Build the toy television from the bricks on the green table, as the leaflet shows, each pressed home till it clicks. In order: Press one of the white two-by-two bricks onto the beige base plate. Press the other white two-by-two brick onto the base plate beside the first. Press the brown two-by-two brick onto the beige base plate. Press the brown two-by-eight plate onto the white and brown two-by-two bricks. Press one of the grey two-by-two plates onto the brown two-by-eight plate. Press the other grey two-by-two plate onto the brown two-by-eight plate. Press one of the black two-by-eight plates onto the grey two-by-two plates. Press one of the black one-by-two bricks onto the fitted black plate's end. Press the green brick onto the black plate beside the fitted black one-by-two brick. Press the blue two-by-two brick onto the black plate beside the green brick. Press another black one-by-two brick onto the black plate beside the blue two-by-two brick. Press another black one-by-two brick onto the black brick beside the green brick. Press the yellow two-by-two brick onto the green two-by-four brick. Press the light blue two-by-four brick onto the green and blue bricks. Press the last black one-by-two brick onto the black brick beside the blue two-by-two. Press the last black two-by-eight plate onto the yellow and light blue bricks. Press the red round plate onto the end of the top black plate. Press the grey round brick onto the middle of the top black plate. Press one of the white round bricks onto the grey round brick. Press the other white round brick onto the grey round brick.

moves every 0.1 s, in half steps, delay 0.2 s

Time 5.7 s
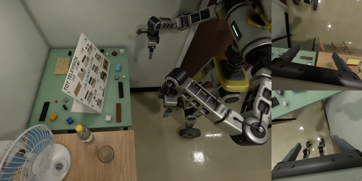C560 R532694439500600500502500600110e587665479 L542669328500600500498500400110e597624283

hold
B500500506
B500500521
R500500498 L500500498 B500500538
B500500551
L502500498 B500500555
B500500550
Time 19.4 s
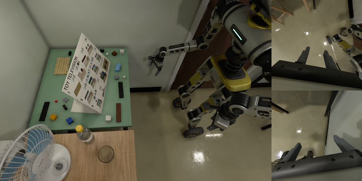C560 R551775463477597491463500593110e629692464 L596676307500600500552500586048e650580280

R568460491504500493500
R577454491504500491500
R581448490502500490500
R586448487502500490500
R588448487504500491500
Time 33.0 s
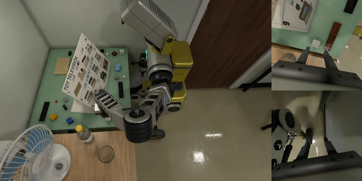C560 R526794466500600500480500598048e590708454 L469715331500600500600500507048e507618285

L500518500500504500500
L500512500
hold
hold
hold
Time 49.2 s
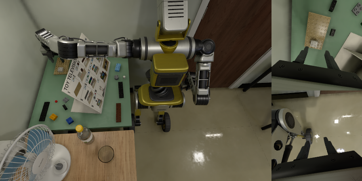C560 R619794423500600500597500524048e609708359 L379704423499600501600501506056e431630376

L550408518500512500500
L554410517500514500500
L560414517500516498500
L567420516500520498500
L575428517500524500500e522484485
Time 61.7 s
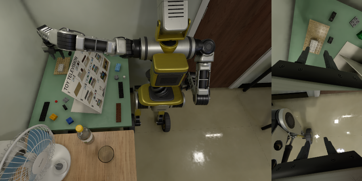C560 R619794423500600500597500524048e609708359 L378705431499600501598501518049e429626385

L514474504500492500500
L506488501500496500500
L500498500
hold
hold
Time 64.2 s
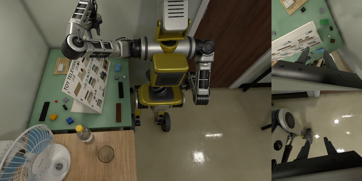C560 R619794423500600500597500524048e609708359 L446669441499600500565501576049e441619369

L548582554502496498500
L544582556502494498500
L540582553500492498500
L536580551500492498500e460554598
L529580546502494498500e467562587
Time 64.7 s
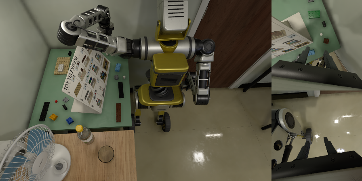C560 R619794423500600500597500524048e609708359 L461693456499600499561501579049e429620397

L522580539502494498500
L515570526
L508560515
L503544506
L500528502
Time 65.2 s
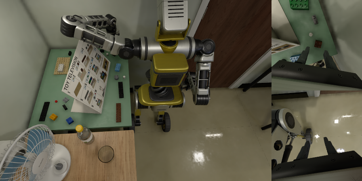C560 R619794423500600500597500524048e609708359 L467712465500600499557501582049e425629414

L500514502
hold
L500500500500498500500
L500500500
hold
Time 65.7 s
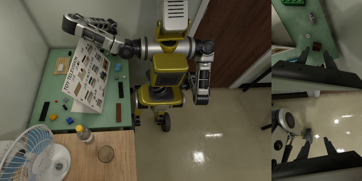C560 R619794423500600500597500524048e609708359 L468719466500600500557500582049e425630419

hold
L500514498
L502528498
L502536498
L502538500
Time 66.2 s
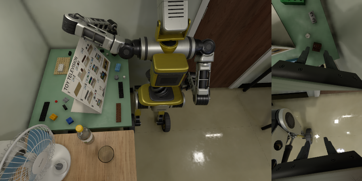C560 R619794423500600500597500524048e609708359 L468722466500600500556500583049e425630420

L500532500
L500522500
L500512500
hold
hold
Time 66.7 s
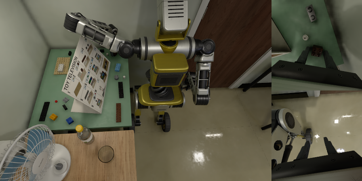C560 R619794423500600500597500524048e609708359 L468729466500600500556500583049e426632425

hold
L500500500500500500460
L500500500500500500460
L500500500500500500460
L500500500500500500490
L500500500500500500490
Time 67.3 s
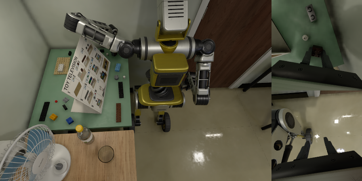C560 R619794423500600500597500524048e609708359 L468729466500600500556500583031e426632425

L500500500500500500490
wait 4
L500482500
L500464500
L496446500
L488434499
L472424497500502500500e486512432
L463420493500504500500e492504431
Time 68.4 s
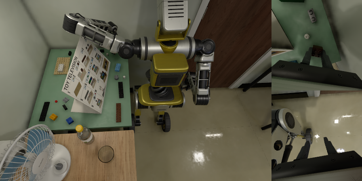C560 R619794423500600500597500524048e609708359 L468722466500600500556500583031e425631420

L449418492498506500500e510468435
L436416492498508502500e520454436
L428420493500510502500e518466436
L423424491500510500500
L419430490500512500500
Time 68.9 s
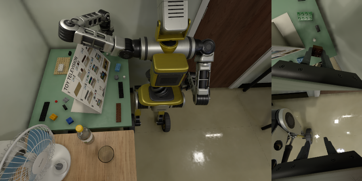C560 R619794423500600500597500524048e609708359 L454698464500600500561500580031e427625398

L415436490500516502500
L407448489500520502500
L401464486500522502500
L400486480500520502500
L398508476500516502500
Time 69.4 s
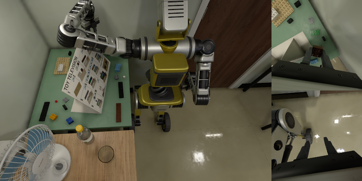C560 R619794423500600500597500524048e609708359 L433682461500600500570499571031e429623389

L400528474500514502500
L404544474500512502500
L410550475500514502500
L416552476500518500500
L426548479500522502500
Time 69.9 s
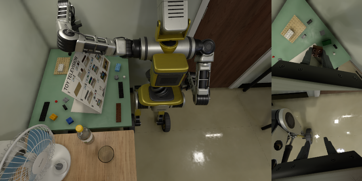C560 R619794423500600500597500524048e609708359 L406685454500600500580500560031e428627386

L438544482500524502500
L453534486500522502500
L467524492500518502500
L482514496500510500500
L494506499500504500500
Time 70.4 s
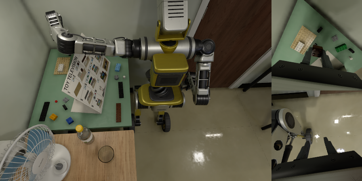C560 R619794423500600500597500524048e609708359 L387697449500600500590500544031e425633388

hold
hold
hold
hold
Le503486504
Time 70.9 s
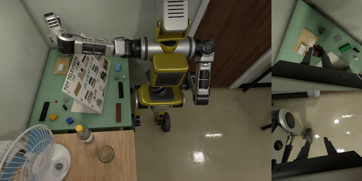C560 R619794423500600500597500524048e609708359 L385699448500600500592500539031e425634389

Le508466513
Le514454520
Le515452524
Le517454526
Le519454530
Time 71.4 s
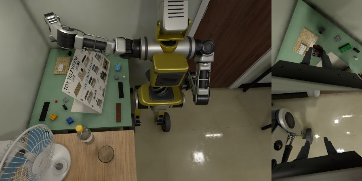C560 R619794423500600500597500524048e609708359 L385699448499600500592501539031e426628391

Le520458535
Le520462537
Le520464539
Le521466541
Le521472543
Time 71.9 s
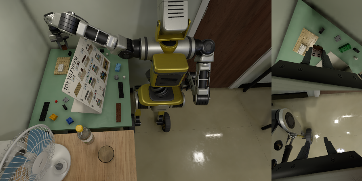C560 R619794423500600500597500524048e609708359 L385699448499600500592501539031e431616400

Le521476545
Le521478545
Le516486532
hold
hold
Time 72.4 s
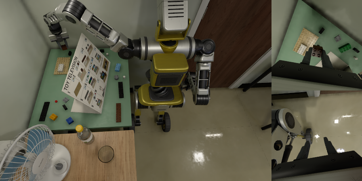C560 R619794423500600500597500524048e609708359 L385699448499600500592501539031e437609412

hold
L490510497500508498500
L477522493500518498500
L463534490500526500500
L457542489500532502500
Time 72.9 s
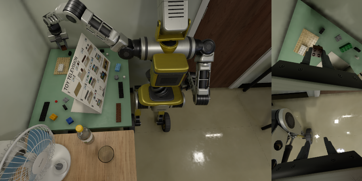C560 R619794423500600500597500524048e609708359 L382701448500600500594500533031e435611413

L461550491500532500500
L466554494500526500500
L478552495502516502500
L490548497502508502500
L498536500
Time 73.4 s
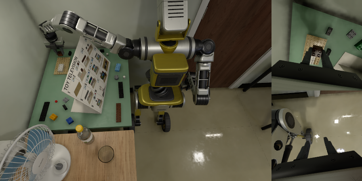C560 R619794423500600500597500524048e609708359 L373713445500600500599500510031e428622412

L500526500
L500512500
hold
hold
hold
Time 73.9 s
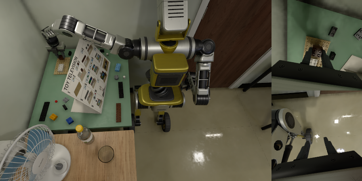C560 R619794423500600500597500524048e609708359 L373721445499600501600500508031e425628412

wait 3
L500510502
L500520502
L500524500
L500520498
L500514500
L500510502
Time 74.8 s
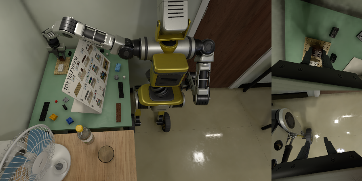C560 R619794423500600500597500524048e609708359 L373724445500600501600500508031e424630412

L500508500
L500508500
L500512500
L500518500500500498500e497512508
L500522498
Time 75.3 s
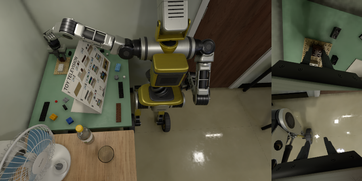C560 R619794423500600500597500524048e609708359 L373727445499600501600501508031e424632412

L500522498
L502522498
L502520498
L500512498
L500504498500500500500
L500502498
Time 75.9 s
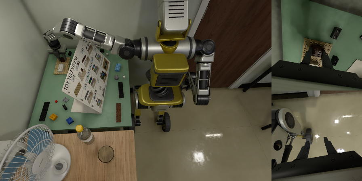C560 R619794423500600500597500524048e609708359 L373728445500600501600500508031e423633413

hold
hold
hold
L500502500500500500518
hold
L500500500
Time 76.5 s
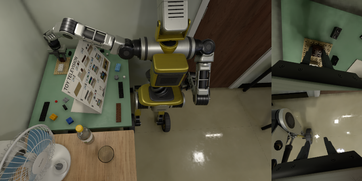C560 R619794423500600500597500524048e609708359 L373728445500600501600500508031e424632413

hold
L500496500
L500484500
L500466500
L502446498500508500500
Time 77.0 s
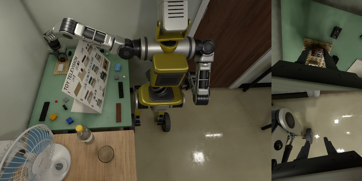C560 R619794423500600500597500524048e609708359 L373728445500600501600500508049e424632413

L506430497500516500500
L515416492500522500500
L522406485500526500500
L530402481500530500500
L537402480498530500500
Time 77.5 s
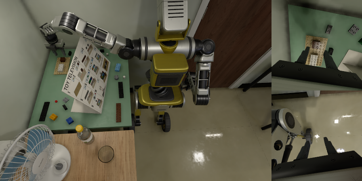C560 R619794423500600500597500524048e609708359 L374712444500600501600500497049e428622410

L545404479498530500500
L551406478498530498500
L557410481500530498500e547458443
L560414483500530498500e537478426
L566420484500530500500e530494417
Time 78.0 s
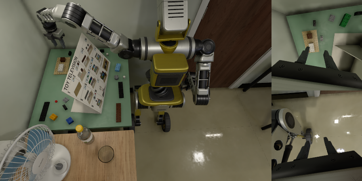C560 R619794423500600500597500524048e609708359 L385685439500600501595501469049e441605399

L572424487500530500500e524508418
L580428491498530500500e517518425
L583434494498530498500e508528434
L589444499500530498500e499536443
L596452503500530498500e487542456
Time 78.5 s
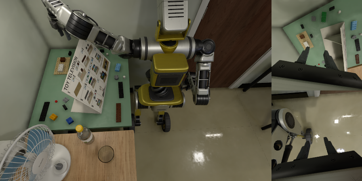C560 R619794423500600500597500524048e609708359 L405663435499600501583501444049e449603378

L602464508498532500500e475546471
L603476514498532500500e467544490
L604490523500530498500e475524505
L605504529500530498500
L603520534500530498500
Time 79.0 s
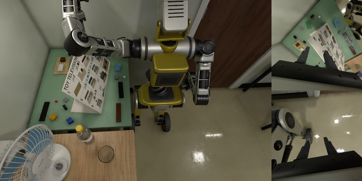C560 R619794423500600500597500524048e609708359 L431651436499600500563501422049e446614367

L598534540500530496500e464508546
L591548545500530496500e457510559
L583558546500530496500e468496567
L575568547500530496500e477488572
L567576546500530496500e483486578
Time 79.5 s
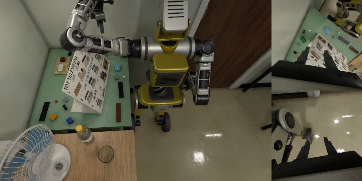C560 R619794423500600500597500524048e609708359 L459659446499600500535501407049e438614380

L557582545500530496500e486488581
L550584540500530498500
L541578531500526498500
L532568522500520496500
L523552513500514496500
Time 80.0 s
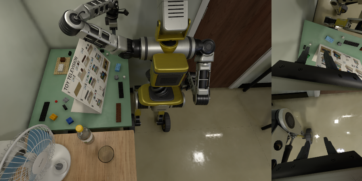C560 R619794423500600500597500524048e609708359 L473678457499600500510500401049e436610397

L517538508500510498500
L510520503502506498500
hold
L500500500500500498500
hold
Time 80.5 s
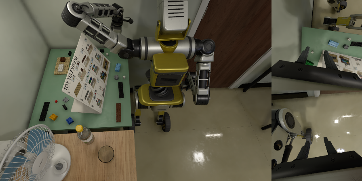C560 R619794423500600500597500524048e609708359 L479690460500600500497500400049e435610408

hold
B500500503
B500500509
B500500516
B500500522
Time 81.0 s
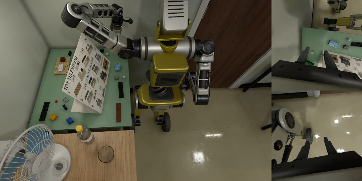C560 R619794423500600500597500524048e609708359 L479690460500600500497500400049e435610408

B500500529
B500500535
B500500541
R500500502 B500500547
B500500552
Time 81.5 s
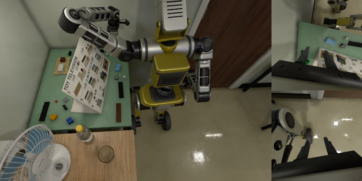C560 R616794430500600500594500533048e613708365 L473690453501600500507500400049e435610397

L499500498 B500500557
B500500562
B500500566
B500500570
B500500574
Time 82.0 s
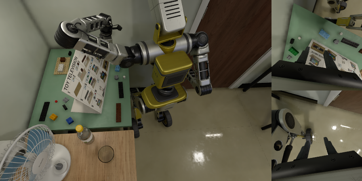C560 R608794443500600500586500552048e618708378 L463690436501600500527500404049e437610373

B500500577
B500500579
B500500581
B500500582
B500500583
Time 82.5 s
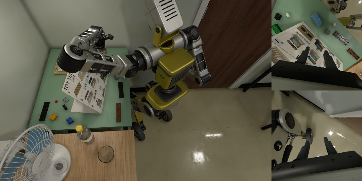C560 R592794457500600500567500574048e620708398 L455690409500600501553500415049e448610342

B500500584
B500500584
B500500583
B500500582
B500500581
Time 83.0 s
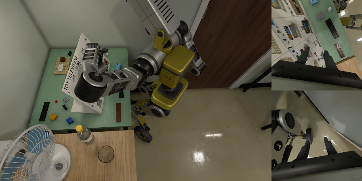C560 R571794467500600500541500591048e616708420 L456690379500600501577500436049e471610313

B500500579
B500500576
B500500573
B500500569
B500500565
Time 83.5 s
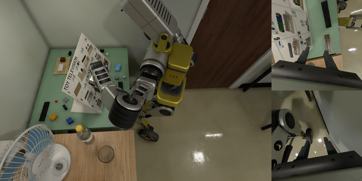C560 R549794470500600500511500599048e606708439 L466690352500600501593500463049e500610293

B500500561
B500500556
B500500550
B500500545
B500500540
